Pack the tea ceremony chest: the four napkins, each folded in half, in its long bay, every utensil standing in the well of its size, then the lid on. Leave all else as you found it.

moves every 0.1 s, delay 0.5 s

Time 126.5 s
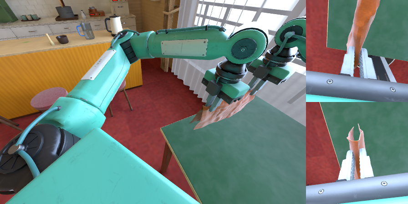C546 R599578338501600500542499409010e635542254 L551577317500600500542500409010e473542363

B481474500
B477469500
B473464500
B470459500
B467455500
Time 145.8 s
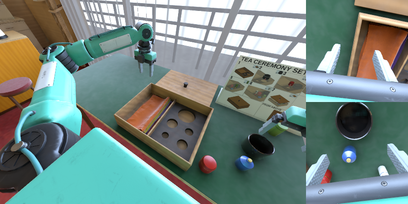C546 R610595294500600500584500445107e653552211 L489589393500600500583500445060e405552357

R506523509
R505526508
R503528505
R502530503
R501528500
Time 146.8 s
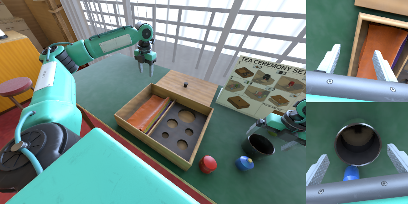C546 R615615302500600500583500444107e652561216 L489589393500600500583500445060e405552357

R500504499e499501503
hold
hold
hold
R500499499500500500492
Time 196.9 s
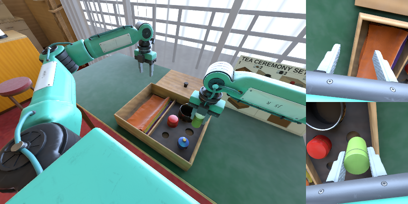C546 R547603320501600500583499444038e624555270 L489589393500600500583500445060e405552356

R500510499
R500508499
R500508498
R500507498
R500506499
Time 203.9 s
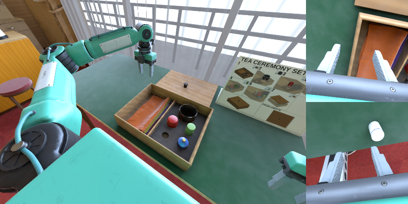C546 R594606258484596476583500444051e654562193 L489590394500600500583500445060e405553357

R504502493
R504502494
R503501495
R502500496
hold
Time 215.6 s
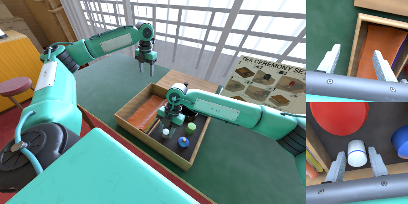C546 R513624315484595473583498444042e604571284 L490589393500600500583500445060e406552357

R501476497 L520502503
R503473496 L525503504500500500497
R508471492 L530504505
R512471487 L534505507
R514478481 L537505507
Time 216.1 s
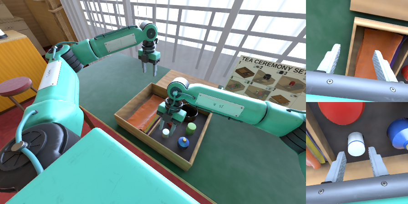C546 R513617315484595474583499444042e604567285 L494590395500600500583500444060e410552358

R516486477 L537505507e538499509
R520491471 L537506507e537499507
R524492466500500500503 L537506507e539500506
R529493463 L537507506
R531493463500500500504 L536507506
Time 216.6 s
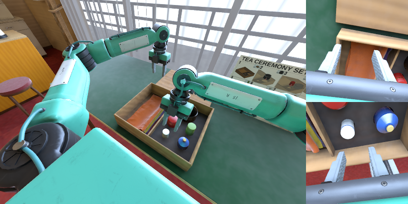C546 R517603311484595474583499444042e607560283 L509592398500600500583500444057e423553363

R531495464 L534507506
R530496466e530498467 L532507506
R528497469 L529507506
R525498472 L526507505
R522500475 L523508504
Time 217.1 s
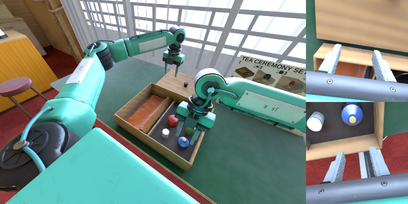C546 R529599295484595474583499444046e620558273 L529596403499600500583500444057e442552367

R520500478500500500503 L521507504
R518500480 L517506504
R515500483 L514505503
R512500486 L512504502
R510501488 L509503501
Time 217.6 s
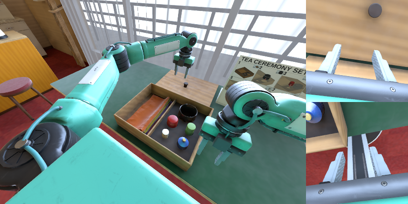C546 R544598279483595474583499444046e635558256 L544601407500600500583500444057e459554367

R508501491 L507502501
R506500493 L505501501
R504500494 L504501500
R503500495 L503501500
hold
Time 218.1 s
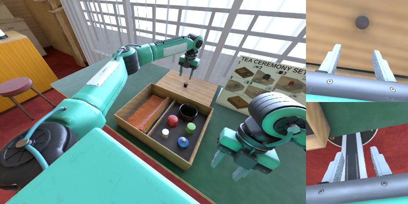C546 R552598270483595474583500444049e643560244 L553605409500600500583500444057e470556365

hold
hold
R500499499
hold
hold
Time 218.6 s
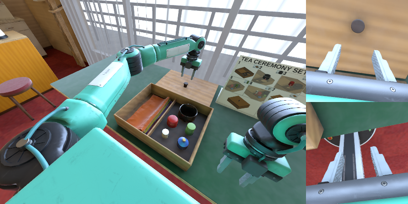C546 R555598267483595474583499444049e645560239 L555606409500600500583500444057e474557364

L499499499
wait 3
L500502502
L502505505
L504509508
L505513510
L505518510
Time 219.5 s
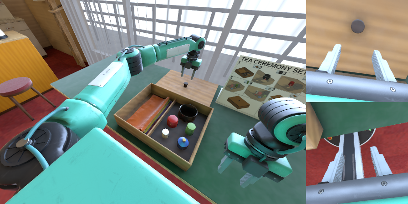C546 R556598267483595474583499444049e645560238 L555606409500600500583500444057e474557364

L504522508
L503524505
L501525502e509510496
Re500497500 L500522500
L499518500
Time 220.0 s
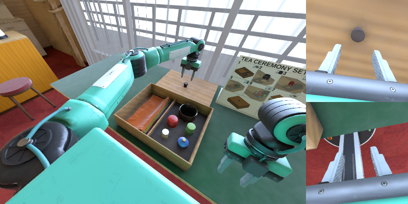C546 R556598267483595474583499444049e645560238 L557611414500600500583500444057e478559363

L499513499
L499510499
L499505499
hold
hold
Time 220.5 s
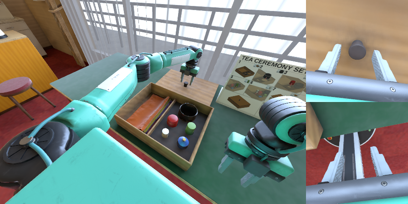C546 R556597267483595474583499444049e645559238 L559623416500600500583500444057e482563362

L499498499500500499460
L499499499500500499460
L499499499500500500460
L499499499500500500469
hold
hold
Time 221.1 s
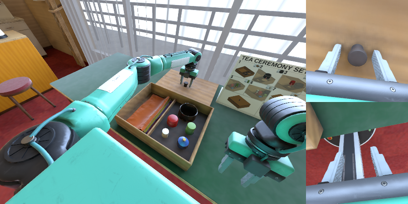C546 R556597267483595474583499444049e645558238 L558627416500600500583500444057e483565361

L499498499
L499497498
L499495498
L499492499
L499488499
L500485498501500500500
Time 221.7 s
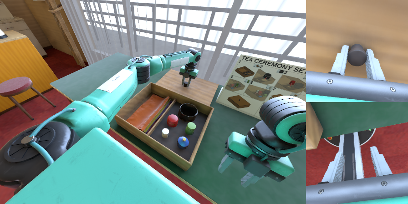C546 R556597267483595474583499444049e645558238 L559627416500600500583500444031e482566361

L500481498
L499479499
L499477499
L499475498
L499474498
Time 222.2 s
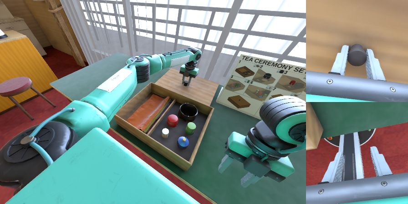C546 R556597267483595474583499444049e645558238 L558624416501600500583500444031e482565362

L499475498
L500476498500500501500
L500478498e508488496
L499482498e507489498
L498484499
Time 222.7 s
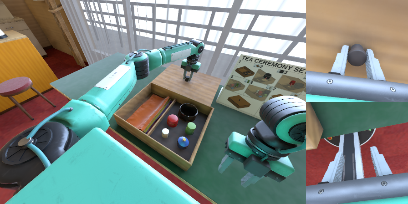C546 R556597267483595474583499444049e645558238 L558613416500600500583500444031e481560362

L499488499
L499491499
hold
L499495498
hold
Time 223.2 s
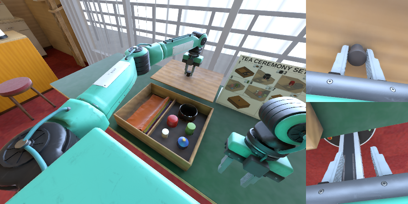C546 R555598267483595474583499444049e645559238 L559604415499600500583501444031e482555362

hold
L499498499
hold
hold
L499498497
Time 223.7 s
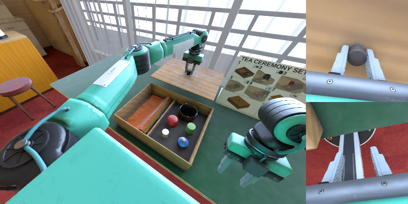C546 R556598267483595474583499444049e645559238 L559601415499600500583501444031e482553361

L498497497
L497497496
L497497496
L496498494
L496498493
L495498491
L493497490
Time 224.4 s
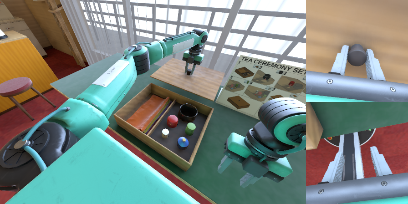C546 R556598267483595474583499444049e645559238 L558601415499600500583501444031e482553362

L492497488
L491498486
L490498483
L488498481e483500504
L487497479e479499503
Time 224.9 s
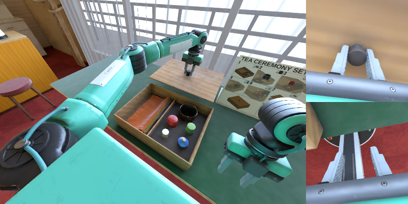C546 R556598267483595474583499444049e645559238 L557601412499600501583501444031e478554363

L486497478e480500503
L485497476e480500503
L484498474
L483497471499500499500
R499500499 L482498470
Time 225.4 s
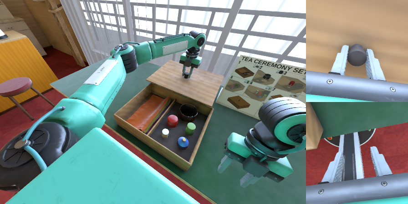C546 R556598267483595474583499444049e646559238 L552601404499600501583501444031e468554365

L481498469
L480498468
L480498467e478499499
L480498467
L480498467
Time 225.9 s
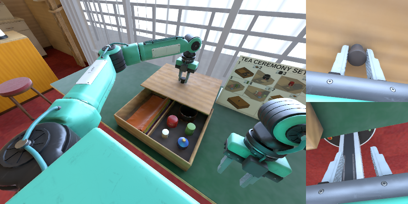C546 R556599267483595474583499444049e646559238 L544601391500600501583500444031e455555367

L481497468500501500500
L481499468
L482499469499501500500
L483499471
L484499473e488498498
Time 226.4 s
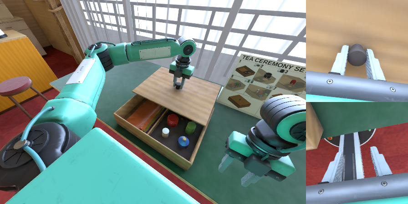C546 R556596267483595474583499444049e646558238 L533599374500600500583500444031e442553367

L485499475
L486499476
L487500478
L489499481
L491499484
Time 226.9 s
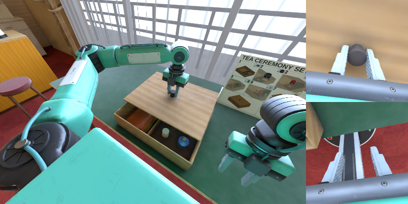C546 R556597268483595474583499444049e646558238 L524600359501600500583500444031e432555366

L492499486
L493500488
L494501490
L495502491
L497501493
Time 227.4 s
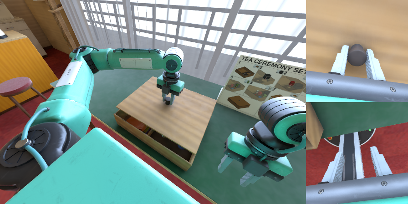C546 R556598268483595474583499444049e646559238 L517601348500600500582500443031e427556365

L497501494
L498500496
L498499497
L499499497
hold
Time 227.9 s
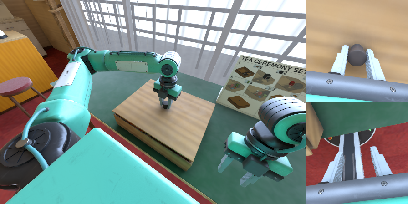C546 R556598268483595474583499444049e646559238 L514603342500600500582500443031e424556364

hold
hold
L500498499
L502499500
L503500501500500501500
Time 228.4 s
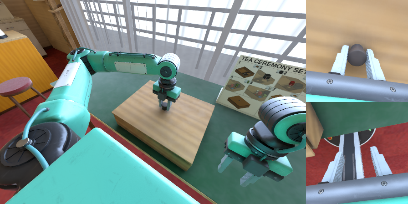C546 R556598268483595474583499444049e646559238 L514604341500600500582500443031e424557364

L502500500
L501500499
L500501499
L500501499
L500502499
L500502499
L500502499
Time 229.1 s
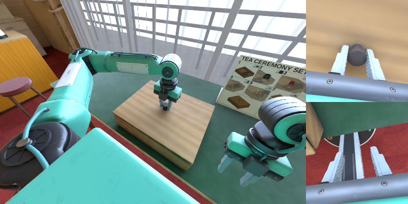C546 R556598268483595474583499444049e646559238 L514604342499600500582500443031e425557364

L500502499
L500502499
L499502499
L499504499
L500498499
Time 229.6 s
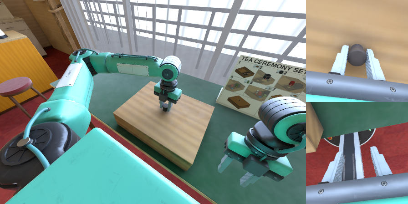C546 R556598268483595474583499444049e646559238 L515606342499600500582500443031e425558364

hold
hold
hold
hold
hold
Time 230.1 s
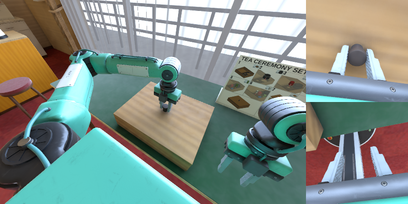C546 R556598268483595474583499444049e646559239 L515607342500600500582500443031e425559365

L499499499
L499501499
L499503499
L499504499
L499505499
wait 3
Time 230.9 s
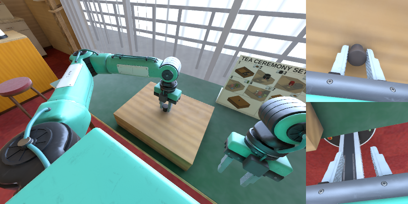C546 R556598268483595474583499444049e646559239 L515607342500600500582500443031e425559365

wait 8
L500498500500500500500
hold
hold
hold
hold
L500499498500500500529
hold
L499500499
